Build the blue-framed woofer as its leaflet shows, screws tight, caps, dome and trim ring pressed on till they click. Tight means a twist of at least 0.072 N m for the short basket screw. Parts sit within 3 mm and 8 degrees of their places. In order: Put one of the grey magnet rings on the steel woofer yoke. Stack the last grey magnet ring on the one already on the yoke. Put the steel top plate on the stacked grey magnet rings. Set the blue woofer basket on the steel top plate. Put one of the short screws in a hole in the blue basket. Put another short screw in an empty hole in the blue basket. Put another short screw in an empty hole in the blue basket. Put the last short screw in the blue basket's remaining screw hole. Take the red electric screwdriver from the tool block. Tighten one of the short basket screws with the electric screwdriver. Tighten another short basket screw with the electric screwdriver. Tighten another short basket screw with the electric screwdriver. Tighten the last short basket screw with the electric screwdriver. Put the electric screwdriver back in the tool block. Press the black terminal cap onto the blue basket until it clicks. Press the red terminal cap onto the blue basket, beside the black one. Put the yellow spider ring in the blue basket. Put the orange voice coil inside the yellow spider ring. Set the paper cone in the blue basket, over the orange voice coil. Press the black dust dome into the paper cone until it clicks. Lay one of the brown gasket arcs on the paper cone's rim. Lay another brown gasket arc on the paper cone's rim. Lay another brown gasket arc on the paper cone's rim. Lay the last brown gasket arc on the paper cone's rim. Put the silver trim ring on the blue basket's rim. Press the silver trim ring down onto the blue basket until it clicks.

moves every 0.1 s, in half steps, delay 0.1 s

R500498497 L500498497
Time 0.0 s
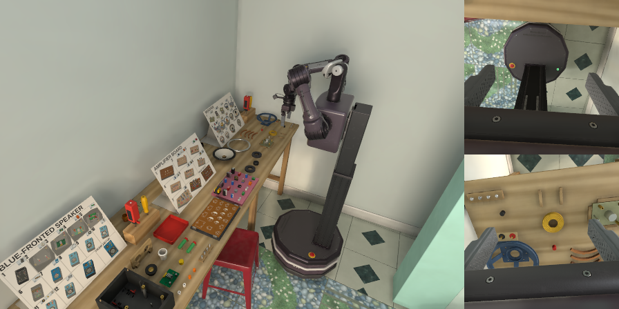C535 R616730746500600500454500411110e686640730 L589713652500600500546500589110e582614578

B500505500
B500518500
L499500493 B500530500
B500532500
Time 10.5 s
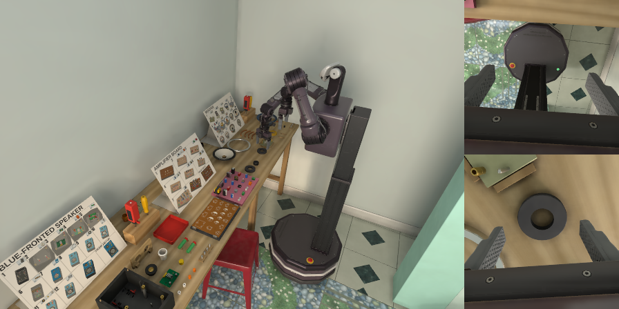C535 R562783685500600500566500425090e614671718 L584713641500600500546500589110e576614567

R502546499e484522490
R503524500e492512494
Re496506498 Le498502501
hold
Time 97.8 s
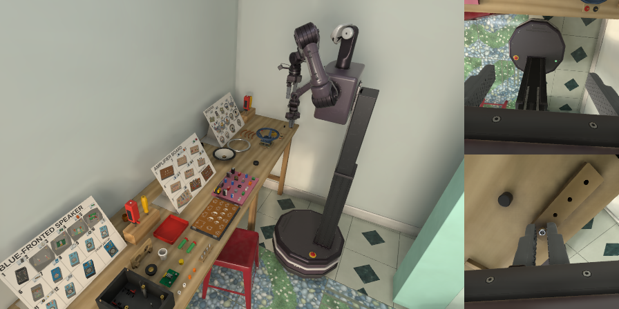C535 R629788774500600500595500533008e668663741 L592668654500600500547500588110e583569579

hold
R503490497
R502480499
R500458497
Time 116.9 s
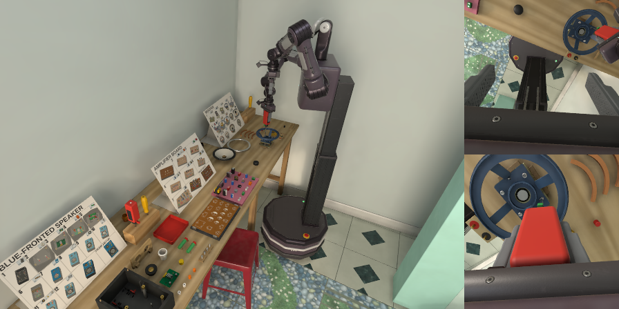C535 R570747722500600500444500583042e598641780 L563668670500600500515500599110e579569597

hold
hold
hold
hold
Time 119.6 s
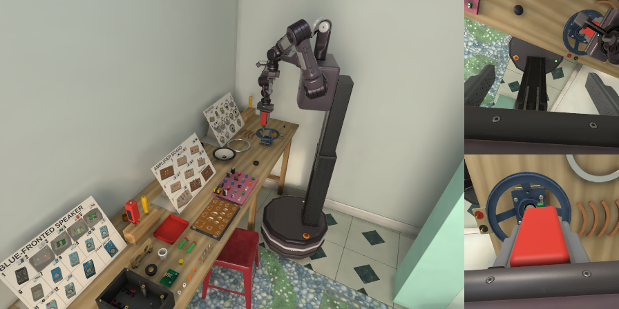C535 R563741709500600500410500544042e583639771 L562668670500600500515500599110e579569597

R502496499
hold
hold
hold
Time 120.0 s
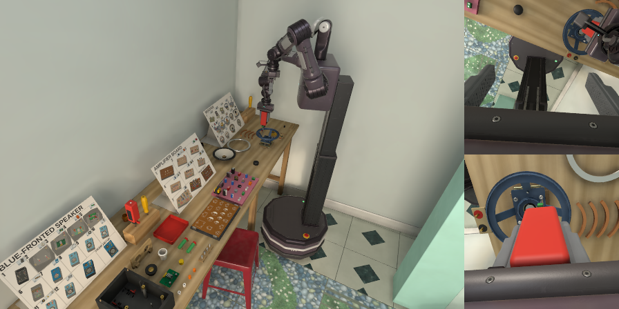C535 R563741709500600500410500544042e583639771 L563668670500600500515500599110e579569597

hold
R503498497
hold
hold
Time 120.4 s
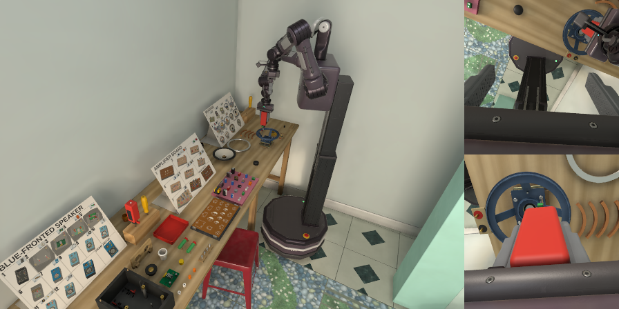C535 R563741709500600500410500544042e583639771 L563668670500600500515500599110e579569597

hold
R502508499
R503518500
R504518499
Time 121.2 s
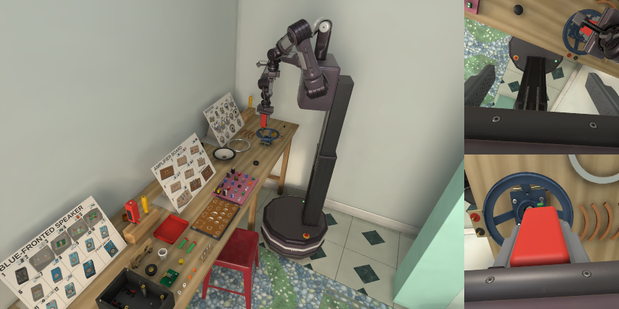C535 R563746709500600500410500544042e583641771 L563668670500600500515500599110e579569597

hold
hold
R501518502
hold
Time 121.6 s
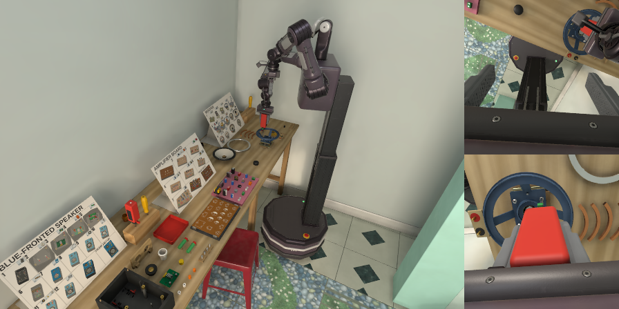C535 R563746709501600501410500543042e582641770 L563668670500600500515500599110e579569597

hold
hold
hold
hold
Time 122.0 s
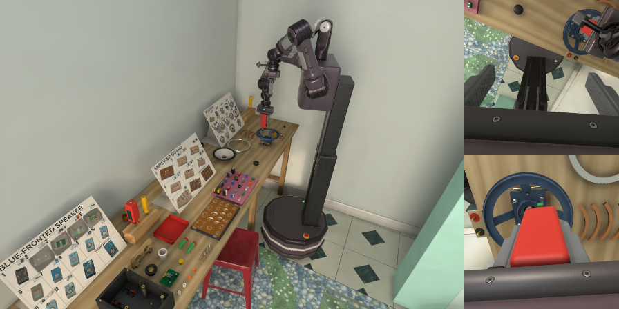C535 R563746709501600500410500543042e582641770 L563668670500600500515500599110e579569597

R503518500
hold
hold
hold
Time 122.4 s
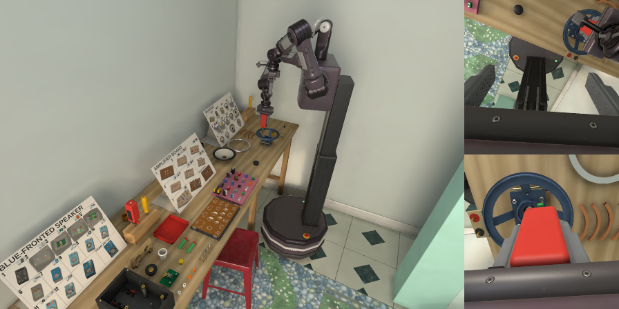C535 R563746709501600500410500543042e582642770 L563668670500600500515500599110e579569597

hold
hold
R501518502
hold
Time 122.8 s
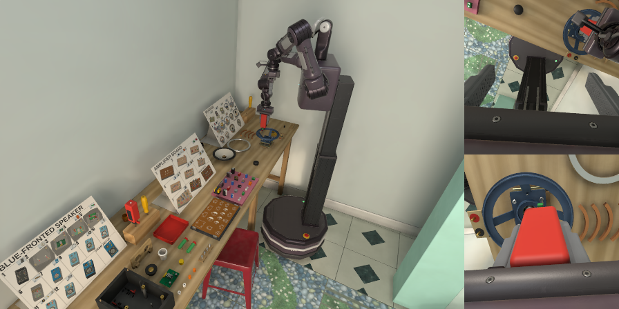C535 R563746709501600500410500543042e582642770 L563668670500600500515500599110e579569597

hold
R503518500
hold
hold
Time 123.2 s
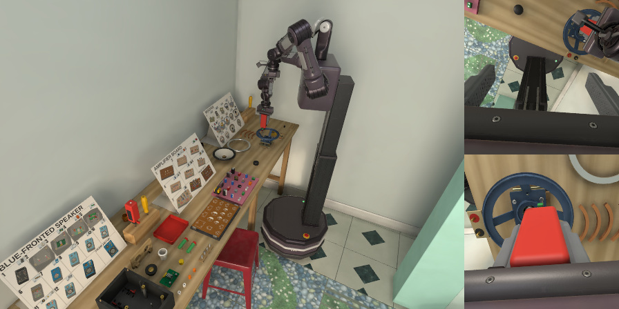C535 R563746709501600500410500543042e582642770 L563668670500600500515500599110e579569597

hold
hold
hold
hold
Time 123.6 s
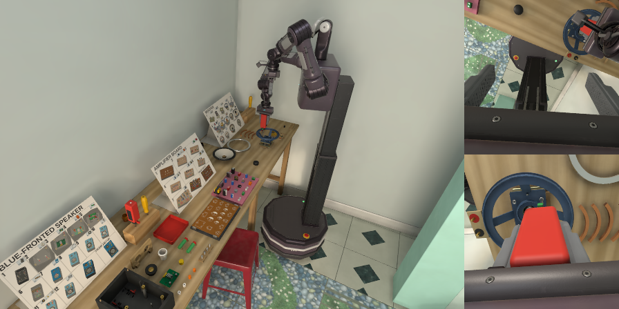C535 R563747709501600500410500543042e582642770 L563668670500600500515500599110e579569597

hold
hold
hold
hold
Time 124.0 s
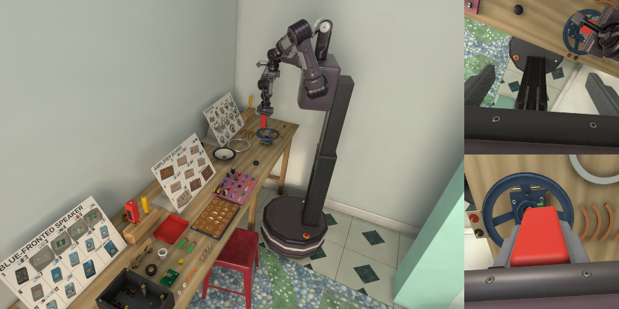C535 R563747709501600500410500543042e582642770 L563668670500600500515500599110e579569597

hold
hold
hold
hold
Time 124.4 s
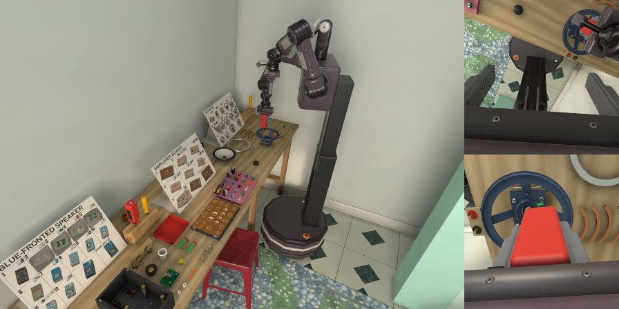C535 R563747709501600500409501540042e583642770 L563668670500600500515500599110e579569597

hold
hold
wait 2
R500506497500498500500
R500498497500488500500 L499504496
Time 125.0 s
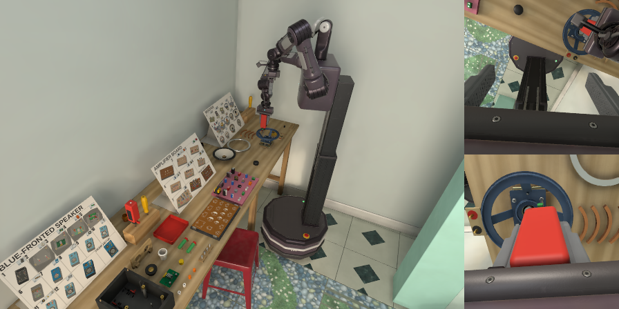C535 R563747709501600500408500540042e582642770 L563668670500600500515500599110e579569597

R502486496 L487520477
R505472496500494500500 L474540459
R508458494501488502500 L467552447
R515450490501478502500 L464558441
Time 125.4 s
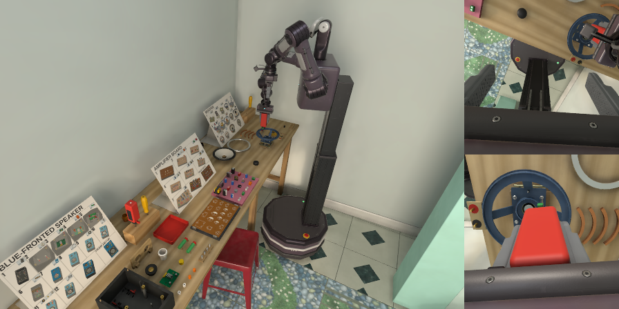C535 R563743709501600500406501533042e582640770 L558674665500600500515500599110e577570595

R528454484500472500500 L464558441
R539466481500470500500 L463558442
R546482477500470500500 L462556448e478516492
R548500476500470500500e484500487 L466550453
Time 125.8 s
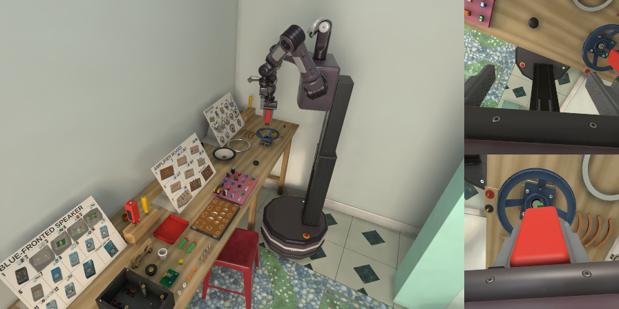C535 R570735706500600500401500513042e583636771 L550688652501600500515500599110e571574591

R536526483500472500500e483510488 L481528471
R518540490500476500500 L495508488
R511530494
hold
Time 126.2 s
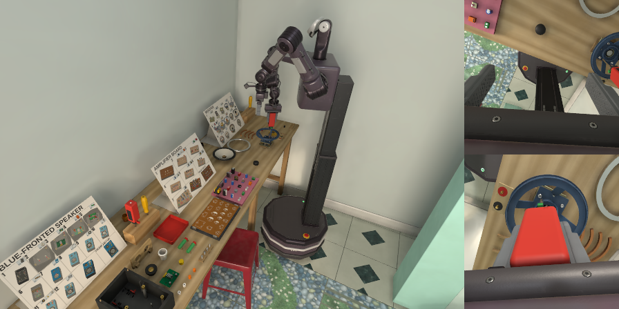C535 R576741703500600500400500493042e580639768 L545693647500600500515500599110e569576590

hold
R502496499
R502496499500498500500
hold
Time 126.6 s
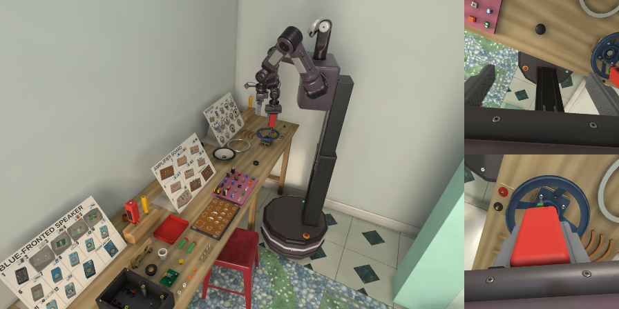C535 R576741703500600500400500493042e580640768 L546693648500600500515500599110e569576590

L503498497
L505498496
hold
hold
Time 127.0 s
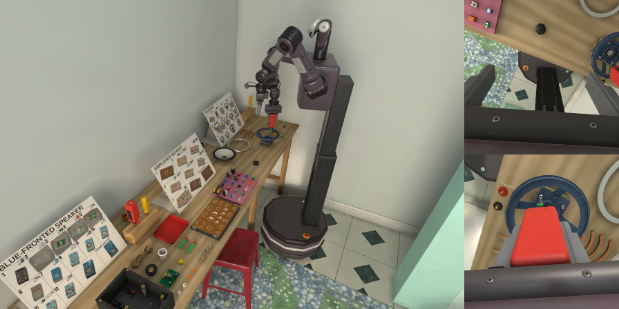C535 R576741703500600500400500492042e580639768 L546693647500600500515500599110e569576590

hold
R503510497
R503520497
R503520497
R502514499
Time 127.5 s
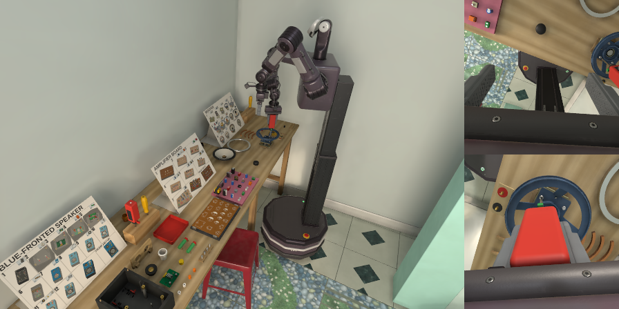C535 R576744703500600500400500493042e580641768 L546693647500600500515500599110e569576590

R503514500
R502516499
R502518499
hold
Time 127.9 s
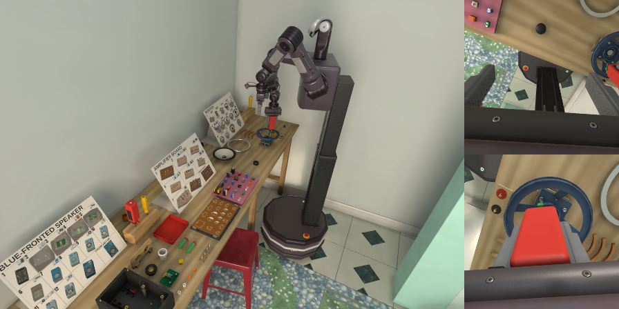C535 R576746703500600500400500492042e579642768 L546693647500600500515500599110e569575590

R501518502
R501518502498502501500
hold
R503518500
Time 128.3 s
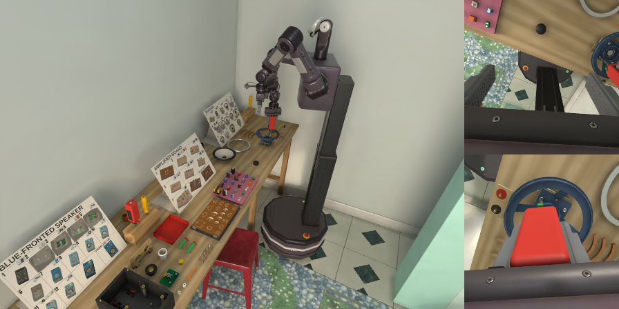C535 R576746703501600500400501492042e579642768 L546693647500600500515500599110e568576590

hold
R503518500
hold
hold
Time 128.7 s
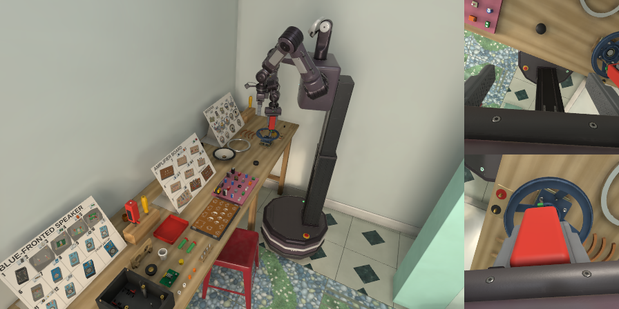C535 R576746703500600500400500493042e579642768 L546693647500600500515500599110e569576590

R503518500
hold
R503518500
hold
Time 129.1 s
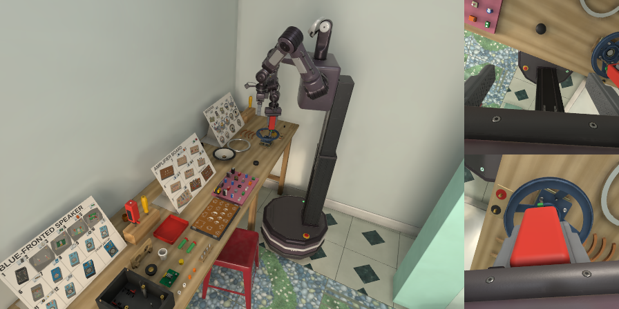C535 R576746703500600500400500493042e579642768 L546693647500600500515500599110e569576590

hold
R501518502
R501518502
R503518500
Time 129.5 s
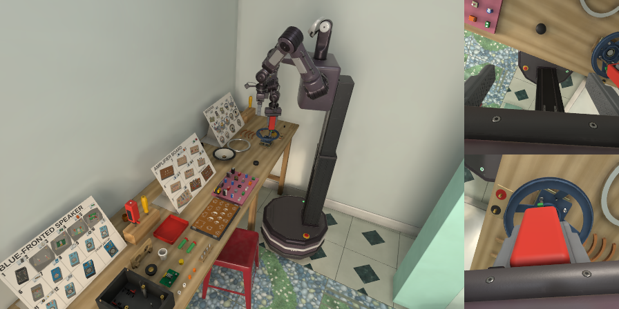C535 R576746703500600500400500493042e579642768 L546693647500600500515500599110e569576590

hold
hold
hold
hold
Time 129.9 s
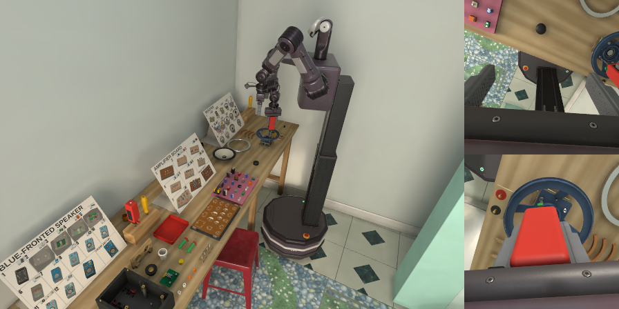C535 R576747702500600500400500493042e579643768 L546693647500600500515500599110e569576590

hold
hold
hold
hold
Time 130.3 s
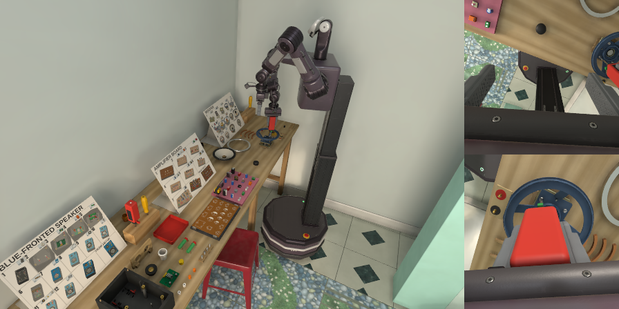C535 R576747703500600500400500492042e579643768 L546693647500600500515500599110e569576590

hold
hold
hold
hold
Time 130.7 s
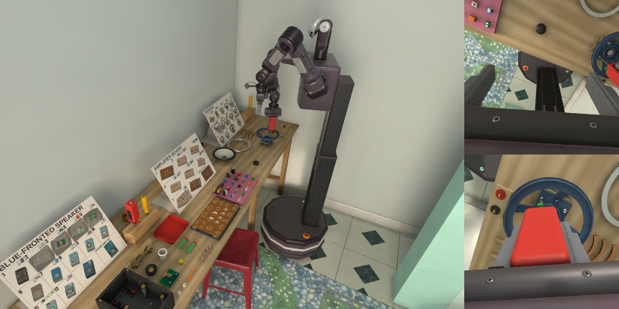C535 R576747703500600500400500492042e579643768 L546693647500600500515500599110e569576590

hold
hold
hold
hold
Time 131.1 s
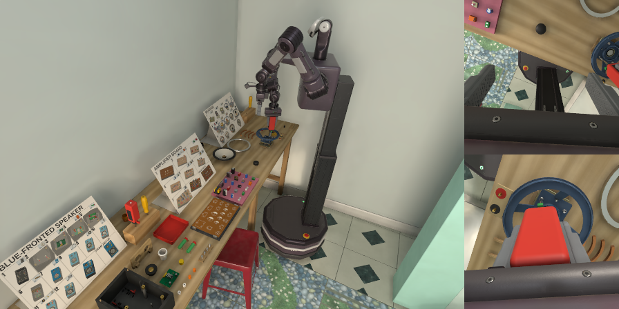C535 R576747703500600500401500490042e579643768 L546693647500600500515500599110e569576590

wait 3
R502506499500496500500
R500498497500488500500
R502486496
R500472497
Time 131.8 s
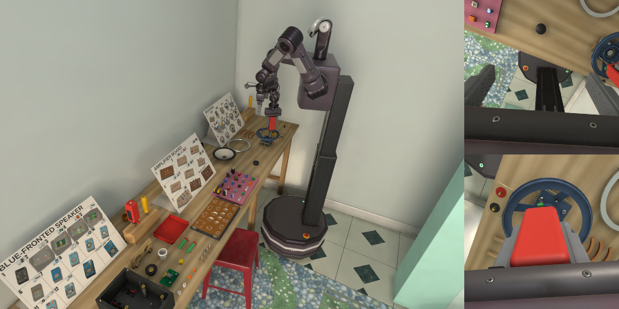C535 R576747702501600501401501486042e579643767 L546693647500600500515500599110e569576590

R493454504501504502500
R478444511501508502500
R460452520500510500500
R449466526500510500500
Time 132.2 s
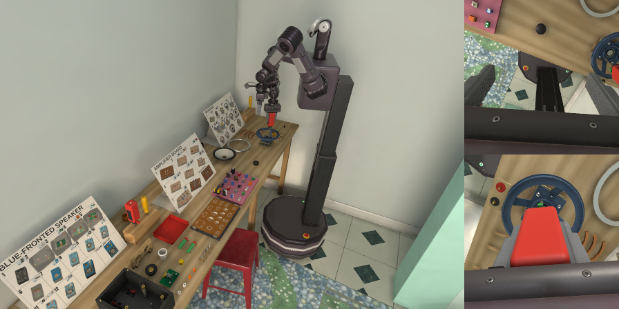C535 R573738704500600501401500488042e580637769 L546693647500600500515500599110e569575590

R466482518
R488492505
R502498499500500500500
hold
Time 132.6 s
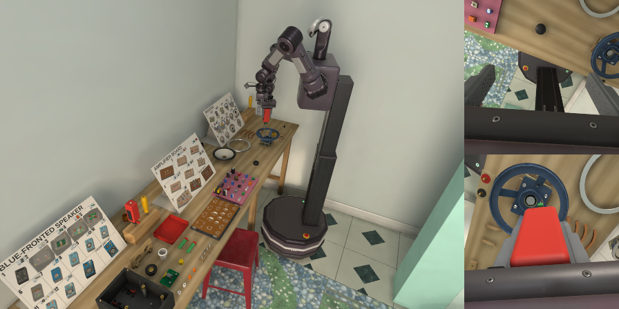C535 R566734708500600500400500492042e583634771 L546693647500600500515500599110e569576590

B499499500
B492495500
B479487499
R507496502 B469480499
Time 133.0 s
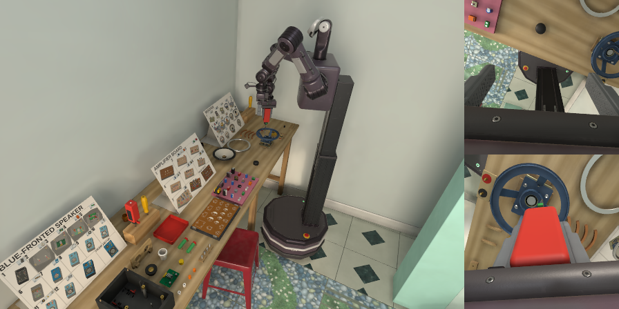C535 R567734708501600500400501492042e585634772 L547693647500600500515500599110e570575590

B466478499
B471482499
B484491499
L485506494502500499500
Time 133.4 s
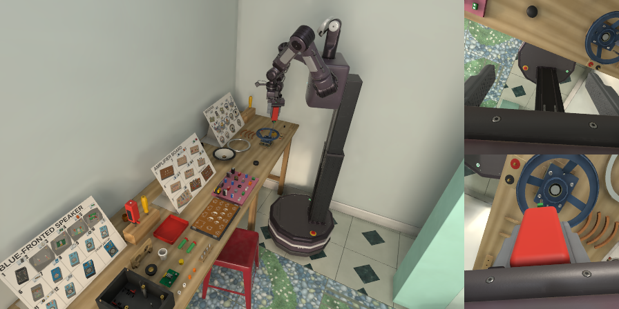C535 R584734715500600500400500492042e600634779 L564692655499600500515501599110e585575597

hold
hold
hold
hold
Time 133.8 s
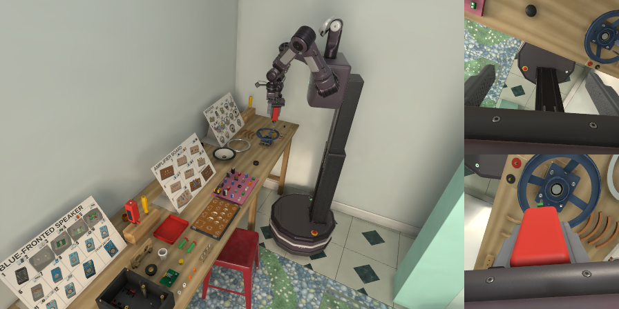C535 R581734714501600500400501492042e600634778 L561693654501600501515499599110e585576597

L524492506
hold
hold
hold
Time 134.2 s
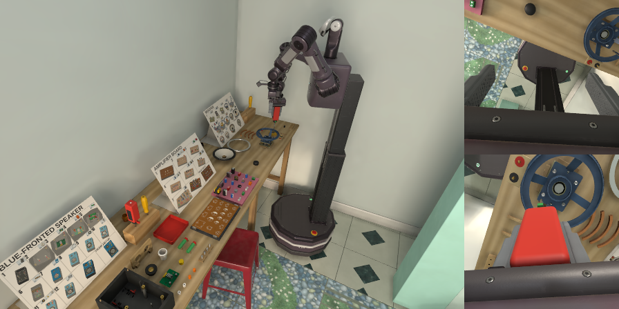C535 R584734715500600500400500493042e601634779 L564692655499600500516500599110e586575597

R489528496502502499500 L495502494
R490552498500504500500
R499536498
hold
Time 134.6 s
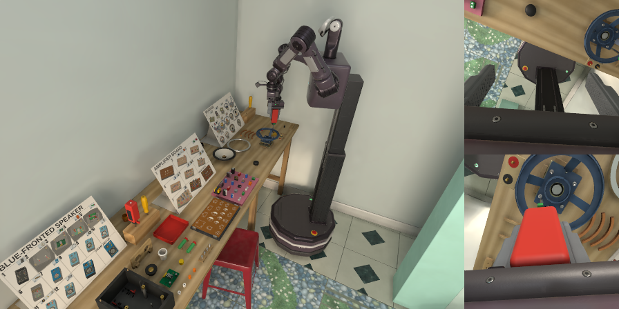C535 R581740715501600500400501494042e599638778 L562693655500600500515500599110e585576597

R506496501
hold
hold
hold
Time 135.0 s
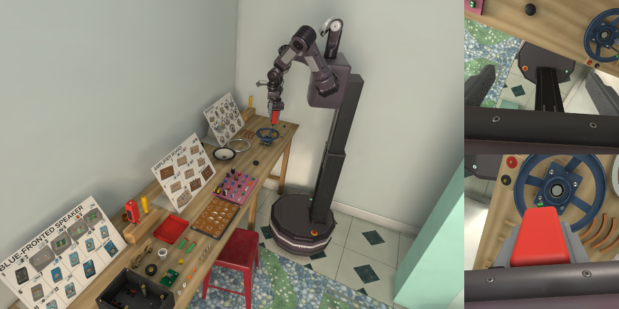C535 R582741715500600500400500494042e600638778 L563693655500600500516500599110e586576597

R504508499
R508518501
R508518501
R504514499
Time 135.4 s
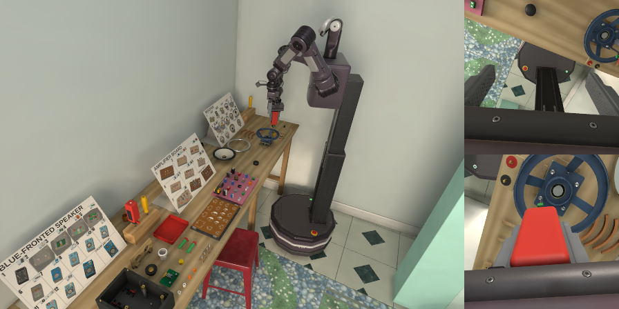C535 R582744716500600500400500494042e600640778 L563693655500600500515500599110e585576597

R503514497
R500516497
hold
R500518500
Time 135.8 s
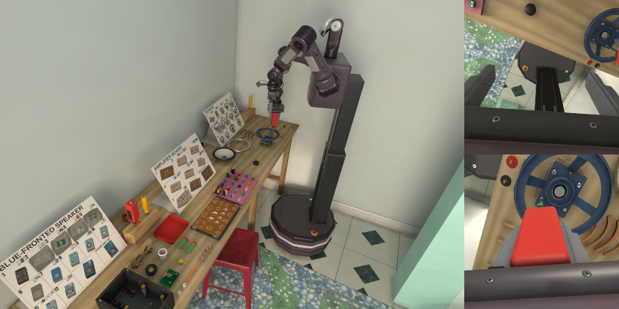C535 R583746715501600501400501494042e599641777 L563693655500600500516500599110e585575597

hold
hold
hold
hold
